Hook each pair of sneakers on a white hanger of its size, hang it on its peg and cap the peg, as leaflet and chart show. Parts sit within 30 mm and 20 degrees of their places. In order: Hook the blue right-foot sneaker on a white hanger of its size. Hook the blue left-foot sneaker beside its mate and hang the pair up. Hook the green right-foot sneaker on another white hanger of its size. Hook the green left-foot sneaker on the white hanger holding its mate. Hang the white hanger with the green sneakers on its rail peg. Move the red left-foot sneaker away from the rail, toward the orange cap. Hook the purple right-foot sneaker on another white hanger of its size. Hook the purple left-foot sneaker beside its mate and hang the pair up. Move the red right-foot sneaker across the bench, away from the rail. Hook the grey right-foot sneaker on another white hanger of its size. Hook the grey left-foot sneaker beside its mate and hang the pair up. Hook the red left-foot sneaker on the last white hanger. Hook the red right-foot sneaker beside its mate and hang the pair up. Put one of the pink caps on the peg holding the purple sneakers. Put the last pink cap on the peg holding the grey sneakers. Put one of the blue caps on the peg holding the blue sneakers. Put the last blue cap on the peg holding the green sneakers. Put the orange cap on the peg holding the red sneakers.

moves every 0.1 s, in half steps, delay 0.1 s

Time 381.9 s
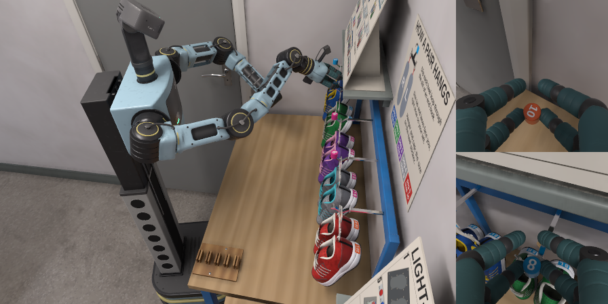C543 R584664510582555515519500402012t519486631i519514631m481514631r481485631e488656447 L515729587478556580596500527011t518514631i519486631m481486631r481515631e475658584

R495508496
R497504497
Lr500482492
hold
Rr500518493
hold
Rt500490500i500510500m500493495r500507495
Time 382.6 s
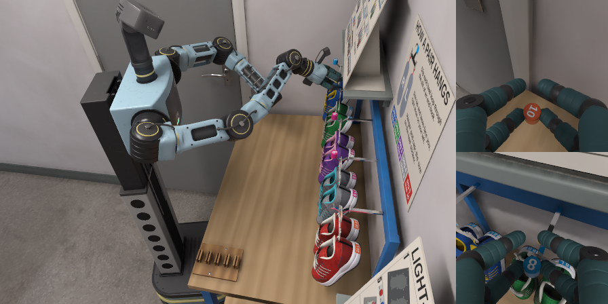C543 R584666510582555515519500402012t519486631i519514631m481515631r481485631e488657447 L514729587478556580596500527011t518514631i519486631m481486631r481515631e475658584

Rm500495495r500505495
R497500497m500497495r500503495
Ri500504500m500498497r500502497 Lr500481492
Rm500499498r500501498
Rm500501500r500499499 L497498497
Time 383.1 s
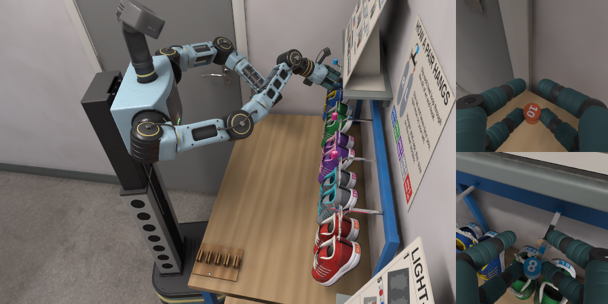C543 R584666510582555515519500402031t519476631i519523631m481516628r481484628e488657447 L515729587478556580596500527011t518514631i519486631m481486631r481515631e475658584

Rm500502500r500498500
Rm500503501r500497501
Rm500504502r500495502 Lm500518493r500481491
Rm500505503r500494503
R497496497m500505502
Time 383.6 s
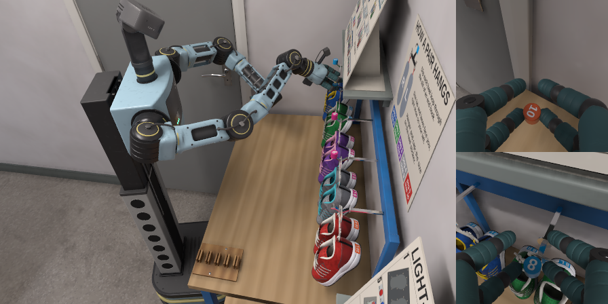C543 R584666510582555515519500402031t519476631i519524631m481520629r481480629e488657447 L515729587478556580596500527011t518514631i519486631m481485631r481515631e475658583

hold
hold
Rr500499500 Lm500519492r500481492
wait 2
R491496495 L501496496500498497500
R482494493 L504492493500498494500
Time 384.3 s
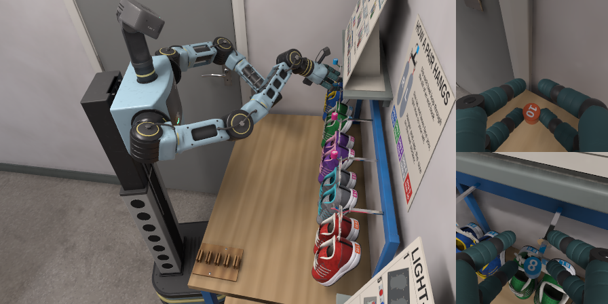C543 R584666510582555515519500402031t519476631i519524631m481524631r481476631e488657447 L515729587478556580596500527011t518514631i519486631m481485632r481514631e476658583

R468488491 L509484487500496487500
R457484489 L512478479500492479500m500520491
R452486491 L522466468500484463500
R451494495e501520483 L529458459497478448500
R457502495 L532454453493472437500
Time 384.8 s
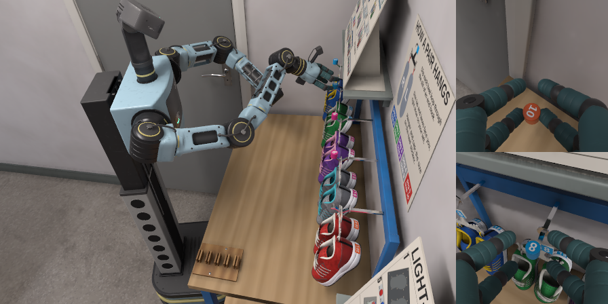C543 R576663509582554516519500402032t519476631i519524631m481524631r481476631e488662444 L518725582482560578593484534011t518514631i519486631m481485631r481514631e476657584

R461508496 L529456454492468433500r500480491
R464512493 L526458454489464430500e496484507
R467514493 L523460457487462432500m500520491
R468516488 L521462457484462432500
R469520487 L518466457482460435500
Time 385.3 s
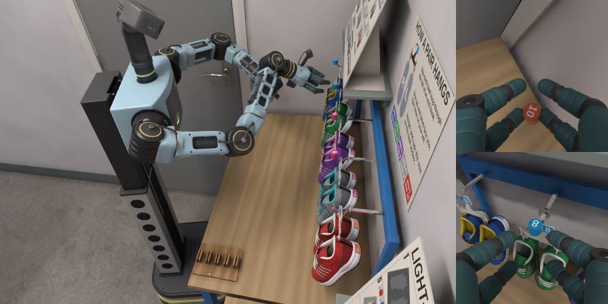C543 R568665508582554516519500402032t519476631i519524631m481524631r481476631e488668440 L525716572498571570561445558011t518514631i519486631m481485631r481514631e475654585

R469522484 L517468459479458435500
R470522483 L514468462478456437500
R470522483 L513468463475456440500m500521490
R473522482 L513470463471456441500
R471526481 L511472465470454443500
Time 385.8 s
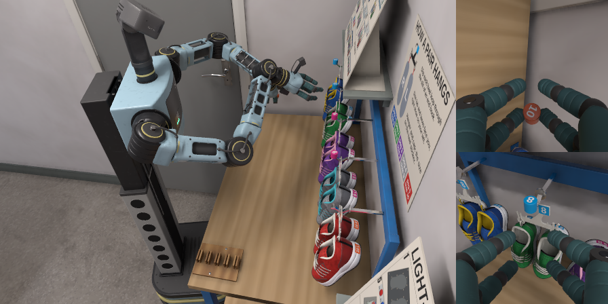C543 R562671505582554516519500402032t519476631i519524631m481524631r481476631e486674436 L530709563515580559507440580011t518514631i519486631m481485631r481514631e472654588

R471526481 L510472464467452443500
R473526480 L510470464464452446500
R473526480 L509470465463452448500
R471528478e491522471 L509470465461452451500r500479491e489498509
R471528478 L509472465459452452500
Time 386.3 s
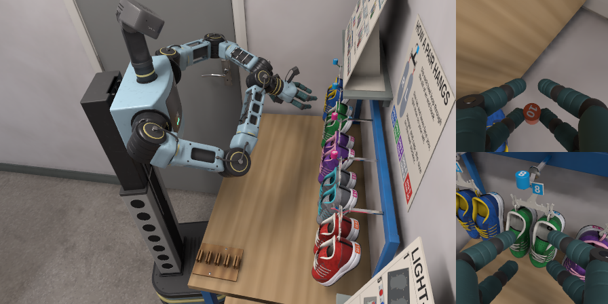C543 R556677501582554516519500402032t519476631i519524631m481524631r481476631e483681431 L533703555531584545456471585011t518514631i519486631m481486631r481514631e469655591

R471530475 L507470464457450455500m500521490
R471530475 L507470464454450458500
R471532475 L506470465453450460500
R471532475 L506470465450452463500
R472532474 L504470464447452463500m500521490
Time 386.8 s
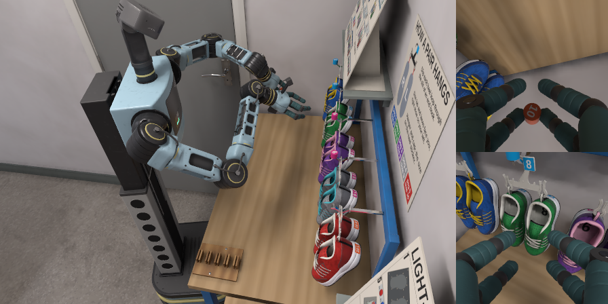C543 R550684496582555516519500402032t519476631i519524631m481524631r481476631e480686424 L535697547545584530424518562011t518514631i519486631m481486631r481515631e466655593

R471532475 L504468464445452466500r500478490
R471534473 L504468464445452469500
R470534474 L505468463444452471500
R469536471e480518465 L505466463441452474500e492504504
R469536471 L504464461440454475500e492504504
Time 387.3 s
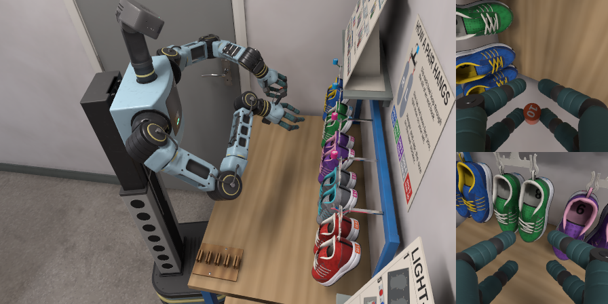C543 R543691491582554516519500402032t519476631i519524631m481524631r481476631e475692417 L537690539557581513418555514011t518514631i519486631m481486631r481515631e464657594

R469536471 L505464460437456478500e493506502
R466538472 L505464457437456481500e497508500
R465540470 L506462455435458484500
R466540469 L506460453434458486500m500522490r500478489
R465542467 L506456450432460487500
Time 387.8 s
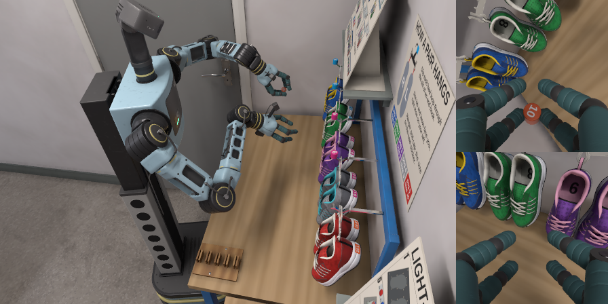C543 R536700484582554516519500402032t519476631i519524631m481524631r481476631e469696409 L539681530567574497432560458011t518514631i519486631m481486631r481515631e463659595

R462544468 L506454447432460490500
R460544466 L509450442431462491500
R458546467 L512448437431466494500r500478489
R458546467e465506457 L512448434437470497500
R461542469e468502460 L512450434445476500500r500477489e538516461
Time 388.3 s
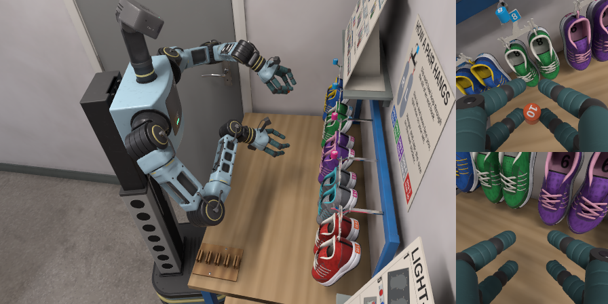C543 R528710477582554516519500402032t519476631i519524631m481524631r481476631e460700400 L541670517575564481454528416011t518514631i519486631m481486631r481514631e466663590

R465536473e473502467 L512456439456480499500
R470530480 L511460447466486500500
R479520485 L507470461477492499500
R485514490 L504480474486496498500
L500490487493498499500
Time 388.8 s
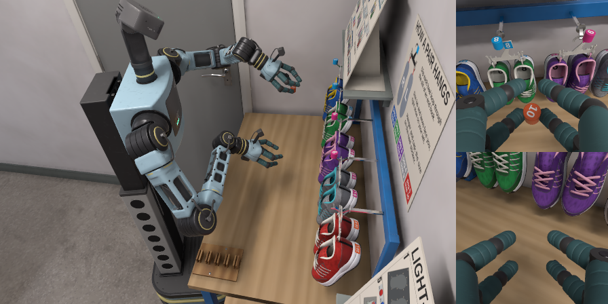C543 R521717472582555516519500402032t519476631i519524631m481524631r481476631e453700392 L544662505577557473466502406011t518514631i519486631m481486631r481514631e474666582

hold
L498498499
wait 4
R499498502
hold
Lm500523490
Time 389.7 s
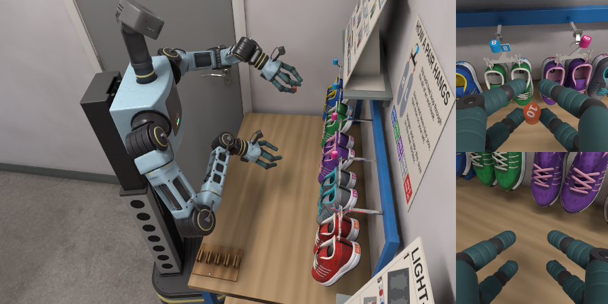C543 R521718472582555515519500402032t519476631i519524631m481524631r481476631e453700392 L544661504577557472466500406011t518514631i519486631m481486631r481514631e475666580

hold
Lr500476489
hold
hold
Lr500476488 B500500494
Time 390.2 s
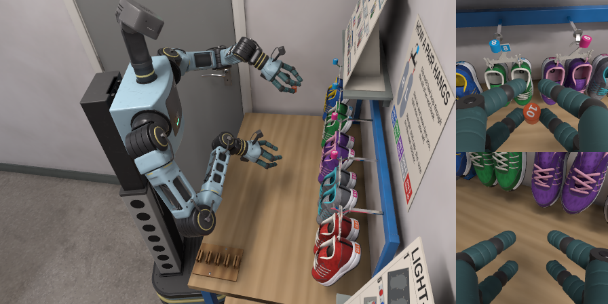C543 R521718472582555515519500402032t519476631i519524631m481524631r481476631e453700392 L544661504577557472466500406011t518514631i519486631m481486631r481514631e475666580

B500500484
Lm500523489 B500500472
B500500461
B500501452
B500501443
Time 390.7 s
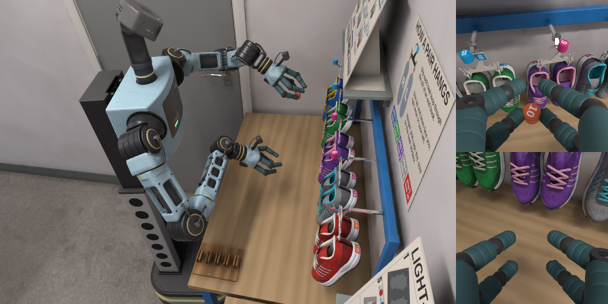C543 R520718461583555507509500400032t519476631i519524631m481524631r481476631e446700389 L546661490574557464457500410011t518514631i519486631m481485631r481514631e483666575

B501500436
B501500430
B500501426
Lm500524488 B500501424
B500501423
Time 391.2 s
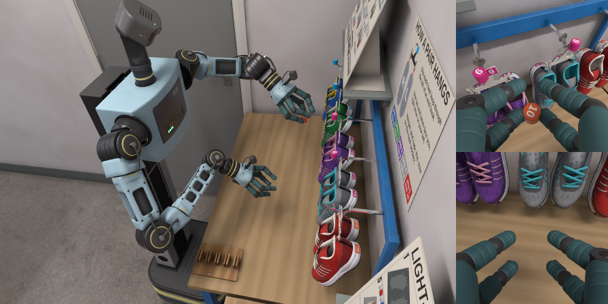C543 R512718433582555485483500401032t519476631i519524631m481524631r481476631e422700383 L545661454563557447435500424011t518514631i519486631m481485631r481514631e505666554

B500501425
B500500428
B501500433
B501501439
B500501447
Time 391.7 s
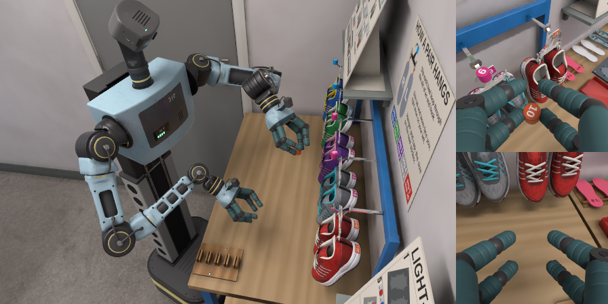C543 R495718407575555464457500410032t519476631i519524631m481524631r481476631e395700383 L533661419546557432417500444011t518514631i519486631m481486631r481514631e522666524

B500500457
B500500467
Lr500476487 B500500478
R499500502 B500500489
Lm500524487
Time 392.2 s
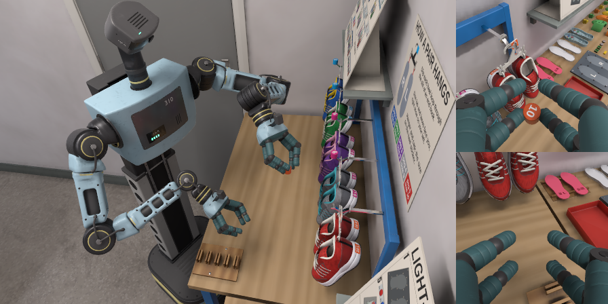C543 R485718397570555454445500416032t519476631i519524631m481524631r481476631e380700386 L523661403536557426410500456011t518514631i519486631m481486631r481514631e527666507

hold
hold
hold
hold
L502498494
L509498487500502500500r500475487
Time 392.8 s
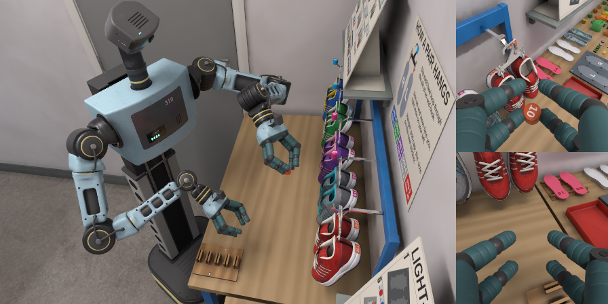C543 R485718397570555454445500417032t519476631i519524631m481524631r481476631e380700386 L524661403536557426410500456011t518514631i519486631m481486631r481514631e527666506

L522498471m500524488
L532496456
L542494438
L551492428
L555494429
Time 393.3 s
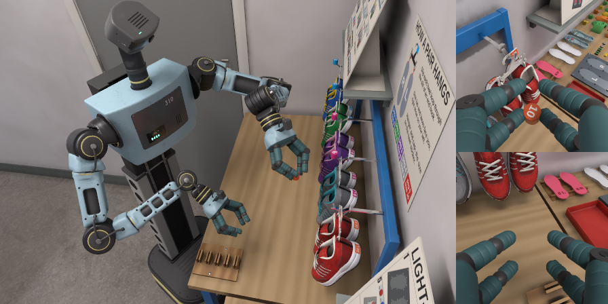C543 R485718397570555454445500417032t519476631i519524631m481524631r481476631e380700386 L529661395535557426410500457011t518514631i519486631m481486631r481514631e527666501

L555498439e495484456
L550500456
L545502472
L533502486
L521502494
